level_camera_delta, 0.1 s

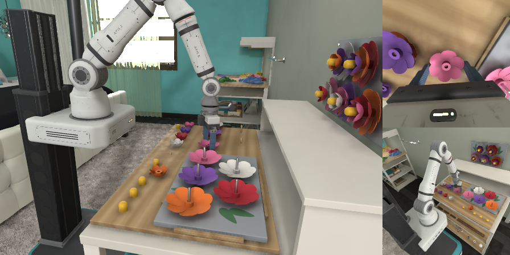R 73 353 871, 0 100 0, 22 0 -98, 83. Base. Camera 1148, 0 32 95, 100 -1 0

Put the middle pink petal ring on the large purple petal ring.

R500500500501500500492
